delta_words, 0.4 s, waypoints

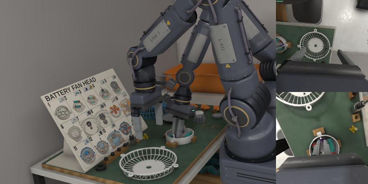R 92 537 1268, -23 97 -9, -70 -11 71, 10. L -8 404 1019, 0 100 0, -55 0 -84, 110. Base. Camera 590, -3 27 96, 99 11 0

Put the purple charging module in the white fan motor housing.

R right 1 down 6 close 10 L right 0 tipaway 0 B500500500
